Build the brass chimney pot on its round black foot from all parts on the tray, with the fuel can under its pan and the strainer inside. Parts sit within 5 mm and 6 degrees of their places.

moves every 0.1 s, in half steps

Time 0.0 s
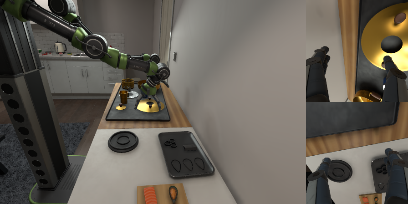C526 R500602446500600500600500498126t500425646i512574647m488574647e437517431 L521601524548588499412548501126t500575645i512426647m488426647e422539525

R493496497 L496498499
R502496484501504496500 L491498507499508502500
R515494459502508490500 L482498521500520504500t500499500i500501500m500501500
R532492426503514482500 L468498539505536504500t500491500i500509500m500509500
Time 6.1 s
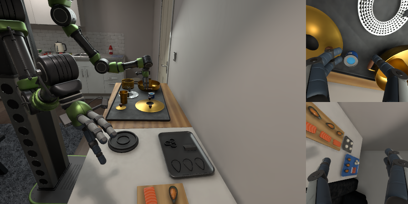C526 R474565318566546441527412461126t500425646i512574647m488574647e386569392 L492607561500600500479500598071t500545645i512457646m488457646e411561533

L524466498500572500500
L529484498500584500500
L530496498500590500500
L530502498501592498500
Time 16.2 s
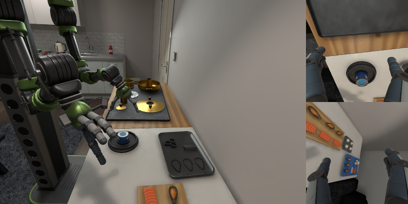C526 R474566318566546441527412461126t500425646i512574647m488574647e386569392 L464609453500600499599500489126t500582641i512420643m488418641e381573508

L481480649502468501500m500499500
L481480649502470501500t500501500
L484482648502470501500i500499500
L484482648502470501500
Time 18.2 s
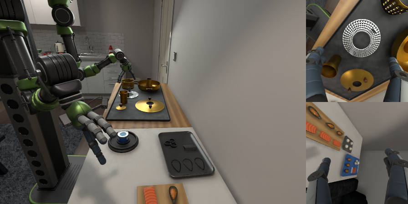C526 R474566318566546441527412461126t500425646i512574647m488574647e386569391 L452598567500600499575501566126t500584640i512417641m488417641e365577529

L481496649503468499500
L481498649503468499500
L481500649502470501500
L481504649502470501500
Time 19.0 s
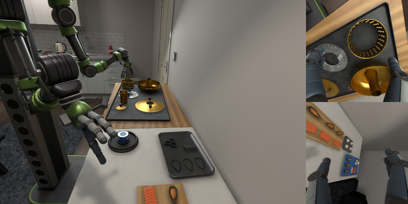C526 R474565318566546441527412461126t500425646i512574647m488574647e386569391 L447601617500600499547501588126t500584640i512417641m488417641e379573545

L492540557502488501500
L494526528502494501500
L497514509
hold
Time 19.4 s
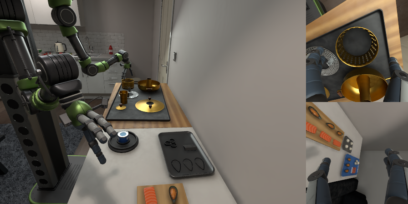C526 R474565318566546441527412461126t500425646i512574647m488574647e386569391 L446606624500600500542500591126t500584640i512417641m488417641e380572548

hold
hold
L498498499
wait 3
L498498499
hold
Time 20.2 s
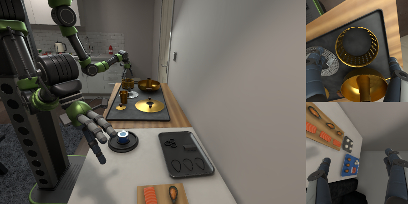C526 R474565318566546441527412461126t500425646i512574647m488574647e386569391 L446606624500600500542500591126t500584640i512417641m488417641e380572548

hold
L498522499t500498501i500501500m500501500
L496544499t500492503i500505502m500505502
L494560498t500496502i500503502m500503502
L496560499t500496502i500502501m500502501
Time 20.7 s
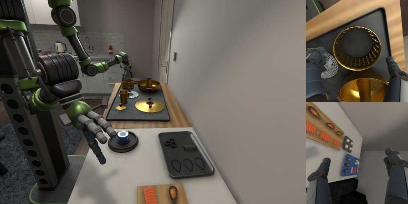C526 R474565318566546441527412461126t500425646i512574647m488574647e386569391 L446610624500600500542500591126t500580642i512420642m488419642e379572547

L496542499t500489504i500508503m500507503
L498524499t500501500i500501501m500501501
Lm500500501
Lt500498501i500509502m500510502
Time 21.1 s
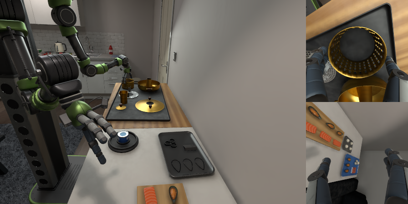C526 R474565318566546441527412461126t500425646i512574647m488574647e386569391 L445617624500600500542500591126t500578644i512422644m488422644e378573546

Lt500495502i500510503m500511503
Lt500502499i500509502m500509502
Lt500496502i500503501m500502501
Lt500486505i500508503m500508503
Lt500476507i500515504m500515504
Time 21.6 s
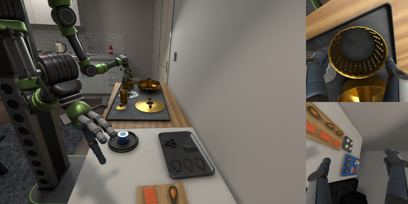C526 R474565318566546441527412461126t500425646i512574647m488574647e386569391 L445617624500600500542500591126t500575645i512431647m488431647e378573546

Lt500473506i500521504m500521504
Lt500475505i500522504
Lm500522504
Lt500477505
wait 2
L497470501
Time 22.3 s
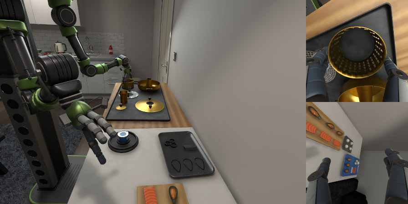C526 R474565318566546441527412461126t500425646i512574647m488574647e386569391 L445617624500600500542500591123t500572646i512431647m488431647e378573546

L498438499
L500404496
L500386483500502500500
L504392450500508500500
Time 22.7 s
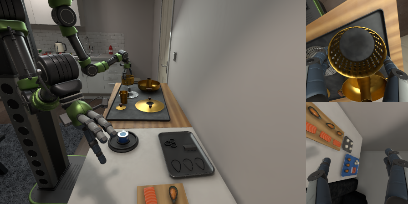C526 R474565318566546441527412461126t500425646i512574647m488574647e386569391 L446603622500600500543500590123t500572646i512431647m488431647e380572547

L507410413500514500500
L510434382500520500500
L512450364500524500500
L513462356498524499500
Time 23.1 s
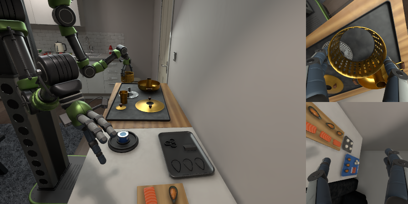C526 R474565318566546441527412461126t500425646i512574647m488574647e386569392 L448592604500600501552499585123t500572646i512431647m488431647e378574542

L514468354498524499500
L513474351498524499500
L513478351498526499500
L513482349497526501500
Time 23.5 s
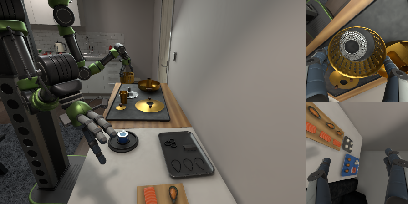C526 R474565318566546441527412461126t500425646i512574647m488574647e386569392 L450588581500600500563499578123t500572646i512431647m488431647e373576534

L513484351499526502500
L513486349500526500500
L513486349498526499500
L513488349498526499500
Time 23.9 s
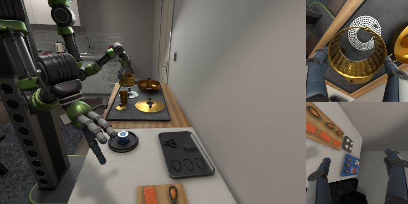C526 R474566318566546441527412461126t500425646i512574647m488574647e386569392 L452586560500600501572499569123t500572646i512431647m488431647e368577529

L513488351498526499500
L513490349498524499500
L514490352498524499500t500478505i500523504m500523504
L515492350497526501500
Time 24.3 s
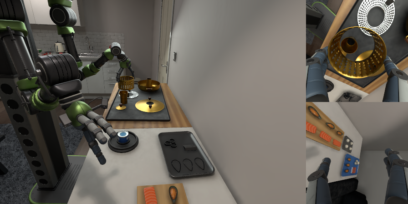C526 R474566318566546441527412461126t500425646i512574647m488574647e386569392 L455585533500600501582499557123t500572646i512431647m488431647e368577526

L515492350497526501500
L515492350498526499500
L513492349498526499500
L513494349498524499500
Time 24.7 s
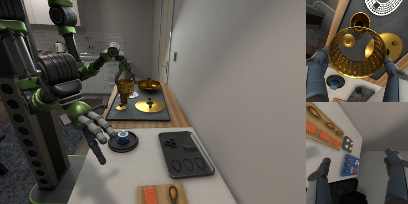C526 R474566318566546441527412461126t500425646i512574647m488574647e386569392 L458584508500600501589500545123t500572646i512431647m488432647e372576522

L513494349498524499500
L513496351498526499500
L514496352498526499500
L514498352499526502500
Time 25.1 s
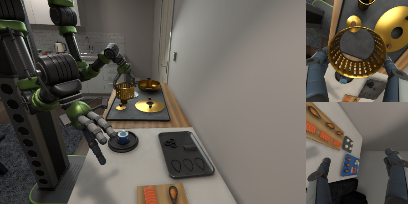C526 R474566318566546441527412461126t500425646i512574647m488574647e386569392 L460584484500600501595500532123t500572646i512431647m488432647e379574516

L514498352499526502500
L513500351498524499500
L513500351498526499500
L513502351498526499500
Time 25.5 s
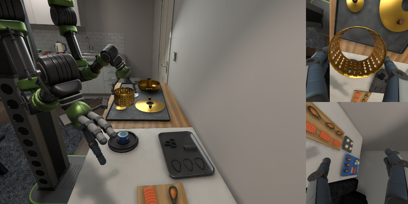C526 R474566318566546441527412461126t500425646i512574647m488574647e386569392 L463584460500600501598500518123t500572646i512431647m488432647e386571505

L514504354498526499500
L514510354498524499500
L514514354498524499500
L514518354498524499500
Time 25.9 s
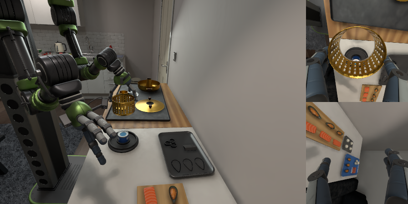C526 R474566318566546441527412461126t500425646i512574647m488574647e386569392 L466586436500600501600500505123t500572646i512432647m488432647e391565494

L513524356498524499500
L513538362498524499500
L511550372498522499500t500479505
L508560403498518499500
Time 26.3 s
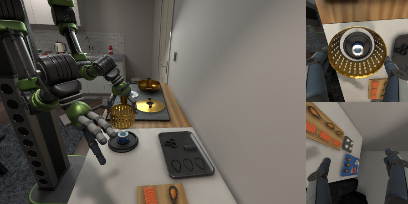C526 R474566318566546441527412461126t500425646i512574647m488574647e386569392 L468593414499600501600501492123t500572645i512432647m488432647e396557481

L506562438
L502546471496506499500
hold
hold
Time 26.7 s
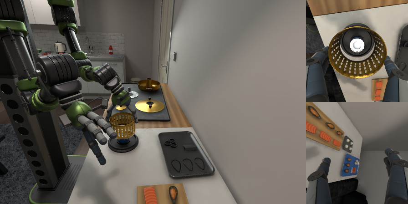C526 R474566318566546441527412461126t500425646i512574647m488574647e386569392 L468600408500600500599500488123t500572645i512432647m488432647e397554478

hold
hold
hold
hold
hold
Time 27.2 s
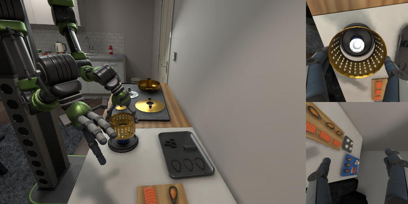C526 R474566318566546441527412461126t500425646i512574647m488574647e386569392 L469601408500600500599500488123t500572645i512432647m488432647e397554478

hold
L498496506
hold
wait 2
L497518501
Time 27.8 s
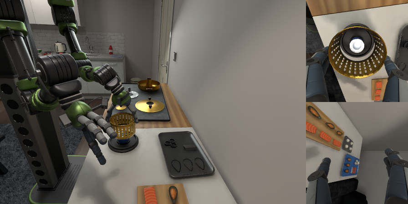C526 R474566318566546441527412461126t500425646i512574647m488574647e386569392 L469601408500600500599500488123t500572645i512432647m488432647e397554478

L496540500
L496558500
L495564502
L495558502
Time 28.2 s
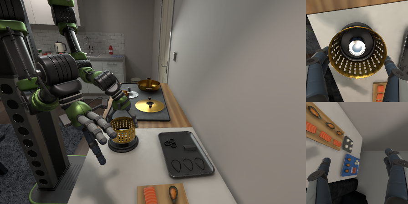C526 R474566318566546441527412461126t500425646i512574647m488574647e386569392 L468608408500600500599500488123t500572645i512432647m488432647e397555478

L497548503500500500500
L497528503
hold
hold
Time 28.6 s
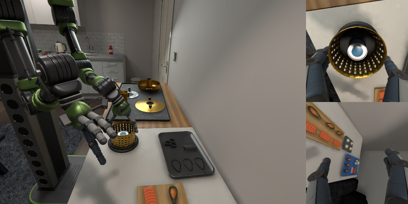C526 R474566318566546441527412461126t500425646i512574647m488574647e386569392 L468615408500600500599500488123t500573645i512432647m488432647e397555478

L497500503
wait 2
L499502504t500484505i500517504m500517504
Lt500495502i500506502m500506502
Lt500501500i500499500m500499500
Lt500502500i500498500m500498500
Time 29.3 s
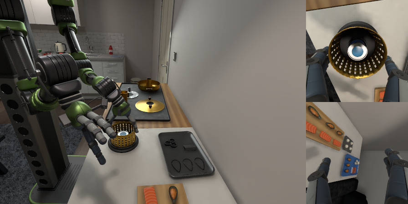C526 R474566318566546441527412461126t500425646i512574647m488574647e386569392 L468615408500600500599500488126t500575645i512431647m488431647e397554478

Lt500503500i500497500m500497500
Lt500503499i500496500m500496500
L497498501t500504498i500494498m500494498
Lt500502498
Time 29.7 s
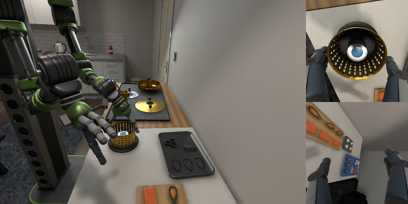C526 R474566318566546441527412461126t500425646i512574647m488574647e386569392 L468615408500600500599500488126t500579643i512425646m488425646e397555478

Lt500501500
Lt500499500m500498499
Li500499500
Lt500499500
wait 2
L497470503
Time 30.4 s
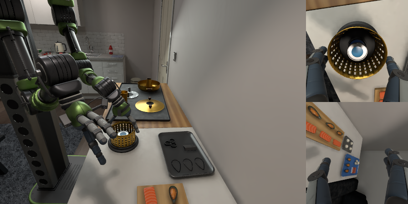C526 R474566318566546441527412461126t500425646i512574647m488574647e386569392 L468615408500600500599500488126t500579643i512422645m488423645e397554478

L498442506
L502426524500498500500
L505426549500494500500t500498502i500505502m500503502
L511438585500490500500t500490502i500513502m500511502
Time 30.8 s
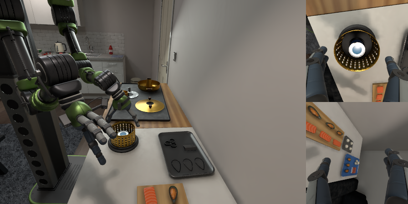C526 R474566318566546441527412461126t500425646i512574647m488574647e386569392 L468607410500600500599500489126t500578643i512423645m488423645e396556480

L516450613500486500500t500489502m500511502
L519462633500482500500t500489501i500512500m500512501
L518468641500480500500t500488500i500511500m500511500
L519474646502480501500t500488500i500511500m500511500
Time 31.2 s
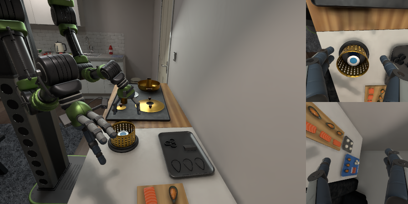C526 R474566318566546441527412461126t500425646i512574647m488574647e386569392 L472599430500600499600500498108t500564646i512439647m488438647e394562490

L519478646502482501500t500489500i500511500m500511500
L520480646502482501500t500489500i500511500m500511500
L520482648502482501500t500489500i500511500m500511500
L520482648500480500500t500489500i500511500m500511500
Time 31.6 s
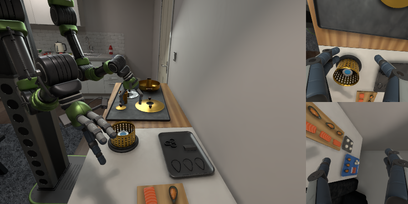C526 R474566318566546441527412461126t500425646i512574647m488574647e386569392 L475596453500600500600500508081t500550646i512453647m488451647e392567501

L520484648500480500500t500496500i500504500m500504500
L520484648500480500500t500496500i500504500m500504500
L520486648502480501500m500501500
L520486648502480501500t500491499i500507499m500507499
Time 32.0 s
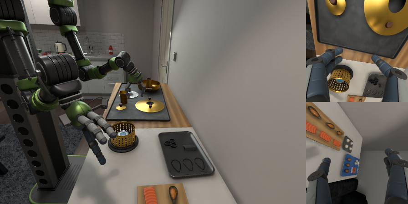C526 R474566318566546441527412461126t500425646i512574647m488574647e386569392 L479593476500600499598500519069t500544646i512459647m488457647e390570510

L520488648502482501500t500498500i500502500m500502500
L520486646501482498500t500489499i500508499m500509499
L520486648501482498500t500502500i500498500m500499500
L520488648501480498500m500499500
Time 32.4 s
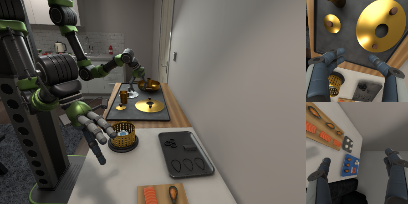C526 R474566318566546441527412461126t500425646i512574647m488574647e386569392 L483591499500600499596500529055t500536645i512464646m488463646e390571517

L520490648502480501500
L520490648502480501500
L520490648502480501500
L520490648501480498500
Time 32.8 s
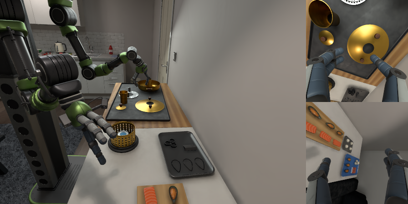C526 R474566318566546441527412461126t500425646i512574647m488574647e386569391 L486590520500600500592500538063t500541645i512461646m488461647e392571523

L520490648501482498500
L520490648501482498500
L520492648500482500500
L520494648502480501500
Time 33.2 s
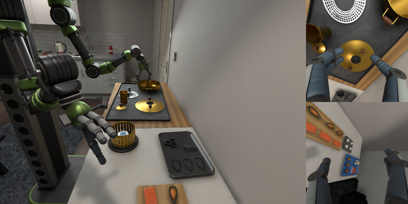C526 R474566318566546441527412461126t500425646i512574647m488574647e386569391 L490589546500600499587500549063t500541645i512461646m488461647e396569530

L520494648502480501500
L520496646502480501500
L520498648501480498500
L520500648501480498500
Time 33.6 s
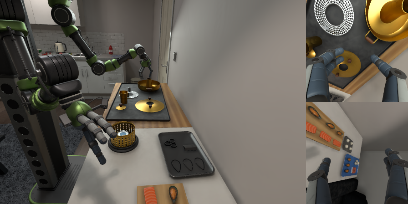C526 R474566318566546441527412461126t500425646i512574647m488574647e386569392 L494588570499600500581501558063t500541645i512461646m488461647e403565538

L520502648501480498500
L520506646501482498500
L520510646503482499500
L517518643502482501500
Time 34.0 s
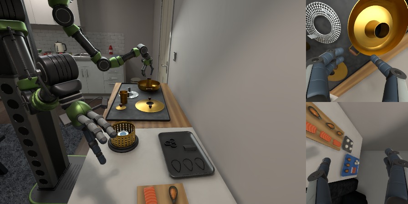C526 R474565318566546441527412461126t500425646i512574647m488574647e386569392 L497589590500600499576501565063t500541645i512461646m488461647e409560549

L516526634502482501500
L512538605501486498500
L507544573501490498500
L502536539
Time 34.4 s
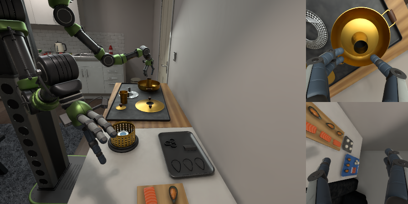C526 R474565318566546441527412461126t500425646i512574647m488574647e386569392 L500595612500600499569501572063t500541645i512461646m488461647e414553557

hold
hold
hold
hold
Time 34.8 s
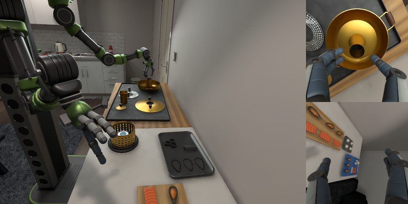C526 R474565318566546441527412461126t500425646i512574647m488574647e385569392 L500597614500600500568500573063t500541645i512461646m488461647e414552558

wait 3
L499498497
hold
L497498497
hold
hold
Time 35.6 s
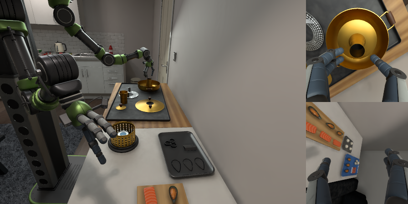C526 R474565318566546441527412461126t500425646i512574647m488574647e386569392 L500597614500600500568500573063t500541645i512461646m488461647e414553558

hold
L498524499t500497500i500502500m500502500
L498550499t500490499i500507499m500508499
L498568499t500496500i500503500m500503500
L498568499t500489498i500509499m500509499
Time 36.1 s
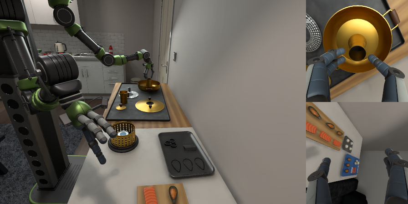C526 R474565318566546441527412461126t500425646i512574647m488574647e386569392 L500603614500600500568500573053t500535645i512465646m488465646e413553558

L498550499t500503501i500498501m500498501
hold
Lt500507501
Lt500495500i500505500m500505500
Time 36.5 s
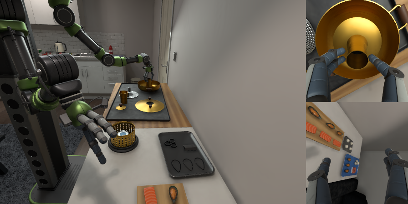C526 R474565318566546441527412461126t500425646i512574647m488574647e386569392 L500610614500600500568500573056t500537646i512464647m488464647e413553558

Lt500488500i500512500m500512500
Lt500488500i500512500m500512500
Lt500497499i500502499m500503499
Lt500489497i500506498m500506498
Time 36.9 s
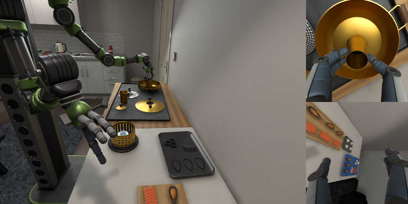C526 R474565318566546441527412461126t500425646i512574647m488574647e386569392 L501610614500600500568500573042t500531646i512471647m488472647e413553558

Lt500479492i500514495m500515495
Lt500473490i500519494m500519494
Lt500475490m500519494
Lt500473490i500522494m500522493
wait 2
